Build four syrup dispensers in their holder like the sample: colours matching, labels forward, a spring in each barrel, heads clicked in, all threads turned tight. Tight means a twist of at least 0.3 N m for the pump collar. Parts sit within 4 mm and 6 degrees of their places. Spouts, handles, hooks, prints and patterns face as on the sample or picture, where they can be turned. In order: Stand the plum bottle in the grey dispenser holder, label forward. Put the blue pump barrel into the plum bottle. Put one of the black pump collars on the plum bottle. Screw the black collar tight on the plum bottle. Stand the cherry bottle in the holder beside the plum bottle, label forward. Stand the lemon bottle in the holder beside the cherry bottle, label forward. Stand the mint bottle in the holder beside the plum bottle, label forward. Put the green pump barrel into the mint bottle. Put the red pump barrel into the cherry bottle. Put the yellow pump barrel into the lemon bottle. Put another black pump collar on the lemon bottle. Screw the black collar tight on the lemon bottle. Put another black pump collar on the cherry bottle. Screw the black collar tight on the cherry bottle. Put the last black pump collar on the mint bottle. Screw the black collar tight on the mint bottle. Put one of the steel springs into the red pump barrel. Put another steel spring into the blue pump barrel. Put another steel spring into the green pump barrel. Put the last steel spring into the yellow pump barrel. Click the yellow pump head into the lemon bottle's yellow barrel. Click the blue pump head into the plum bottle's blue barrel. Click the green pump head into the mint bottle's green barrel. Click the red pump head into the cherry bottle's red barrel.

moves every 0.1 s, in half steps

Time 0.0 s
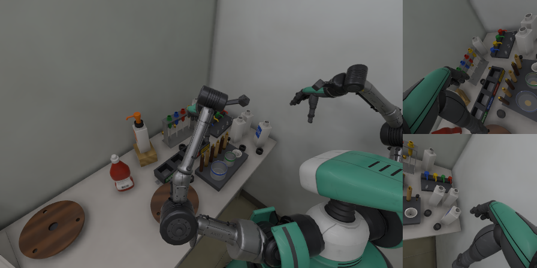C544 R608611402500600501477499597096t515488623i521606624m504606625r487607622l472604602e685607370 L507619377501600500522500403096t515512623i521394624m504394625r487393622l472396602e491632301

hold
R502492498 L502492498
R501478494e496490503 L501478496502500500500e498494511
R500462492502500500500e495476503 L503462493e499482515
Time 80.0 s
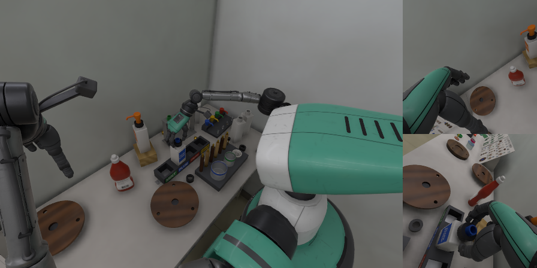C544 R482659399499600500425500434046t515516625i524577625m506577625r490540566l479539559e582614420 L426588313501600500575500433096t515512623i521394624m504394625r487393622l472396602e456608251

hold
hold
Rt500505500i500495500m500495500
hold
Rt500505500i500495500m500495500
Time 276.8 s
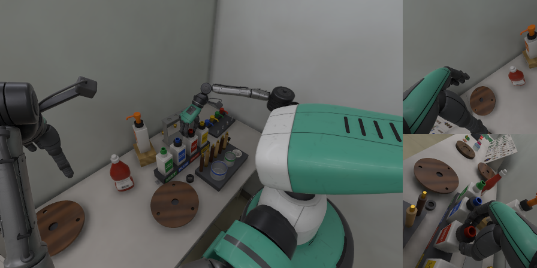C544 R495659414499600500429500429034t515520624i524571625m507569625r490540566l478539560e592613422 L426588313501600500575500433096t515512623i521394624m504394625r487393622l472396602e456607250

Rt501518497i499492499m499495498r500500497
Rt501515497m499494498l501501497
R500500500500514500500t501515497i499490498m500492498r500500497
R500500500500540500500r500500497l501500497
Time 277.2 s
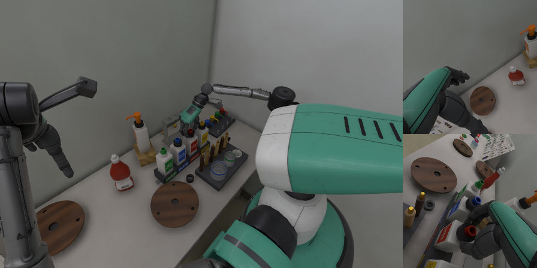C544 R495659414499600500424500435032t515522624i524570626m506569625r490541562l479540557e593613422 L426588313501600500575500433096t515512623i521394624m504394625r487393622l472396602e456607250

R502500502500566500500t502516496m500492497r500500497l500500498e549478500
R503500504500582500500r500500497l500500498 Le500502500
R505500503500590500500t502517496r500500497l500500498
R504502499500592500500t502519495i499490497m499492497l500501498
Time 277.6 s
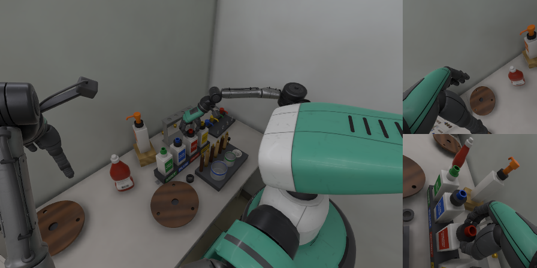C544 R496659415500600500401500489032t514522624i524570626m506568625r491540559l479540554e603607422 L426588313501600500575500433096t515512623i521394624m504394625r487393622l472396602e456607250

R502500500500590500500t503520495i498489497m499491497r500501498l500501498
R502500500500592500500t503521495l500501498
R502500502502596500500r499501498e471490500
R502500502502602500500r499501499l500501499
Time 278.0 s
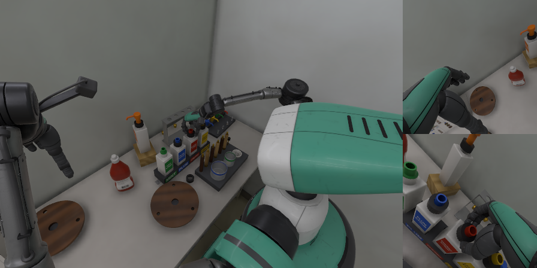C544 R496659415499600500415499553031t514522624i524570625m506568625r490541557l478541551e602603421 L426588313501600500575500433096t515512623i521394624m504394625r487393622l472396602e456607250

R502500500500608500500e429480490
R500500500500612500500
R500500500502612500500r500502499e401478476
R502500498502606498500e403474467
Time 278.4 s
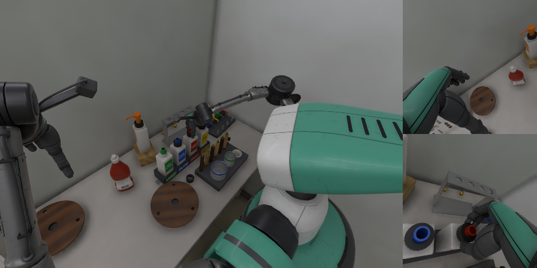C544 R496659415498600501479499598031t514522624i524570625m506568625r490543556l478542551e585599418 L426588313501600500575500433096t515512623i521394624m504394625r487393622l472396602e456607251

R502500498502592498500
R502500498502574498500
R502500498500558500500e452500477
R502500498500546500500
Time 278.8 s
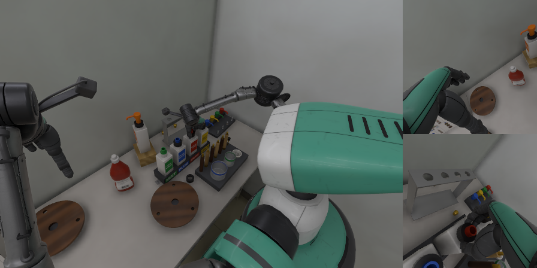C544 R496659414499600501529499596031t513523624i524570625m506568625r490543556l478542551e571597413 L426588313501600500575500433096t515512623i521394624m504394625r487393622l472396602e457607250

R502500500500542498500e468484476
R502500500500534498500e475478477
R500498500500520500500t506521495m500490497
hold
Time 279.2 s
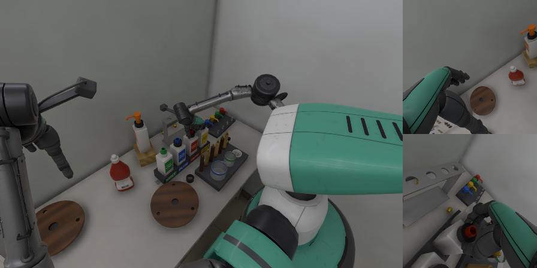C544 R496659414500600501547499588031t511523624i524570625m506569625r490543556l478542551e566594409 L426588313501600500575500433096t515512623i521394624m504394625r487393622l472396602e456607251

hold
R502500500t509521495i498489497m500490496
hold
Rt508523494i498487497m500490496
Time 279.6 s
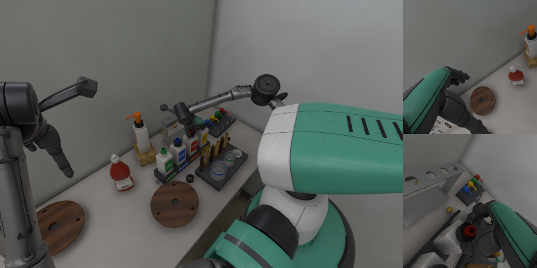C544 R497659414500600501547500588031t513522624i524570625m506567625r490543556l478542551e566594409 L426588313501600500575500433096t515512623i521394624m504394625r487393622l472396602e456607251

R500500500500506500500t508536486i497481494m499485493r500499501
R500500500500514500500t509545480i497476492m499481491
R500500500500520500500e485492487
R502498502500526500500t510544479i497475491m500480491r500501499e480486482
